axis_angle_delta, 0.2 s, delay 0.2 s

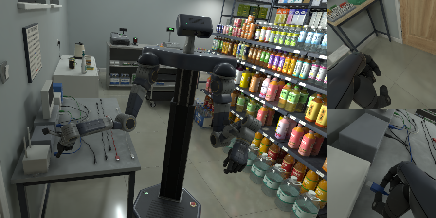R 441 -547 31, 12 -28 -95, -90 -44 2, 4, tips 21 32 107, 18 57 109, 7 45 63, -10 43 56, -22 42 51. L 444 268 153, 1 -34 -94, -100 -1 -1, 12, tips 18 -28 107, 17 -67 108, 6 -43 74, -10 -40 66, -21 -39 60. Base. Camera 1348 133 752, -91 -16 -37, -22 97 10

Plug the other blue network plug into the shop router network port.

right position: 0.2 -0.4 0.1; rotation: -0.41 0.08 0.91 11.7; gripper: 0.0; thumb: -0.1 0.9 -0.5; index: 0.2 -1.2 -0.7; middle: 0.0 0.0 0.0; ring: 0.0 0.0 -0.1; little: 0.1 0.0 0.1
left position: 0.0 0.0 0.0; gripper: 1.2; index: 0.0 0.0 0.0; middle: 0.0 0.0 0.0; ring: 0.0 0.0 0.0; little: 0.0 0.0 0.0
base: 0.0 0.0 0.0
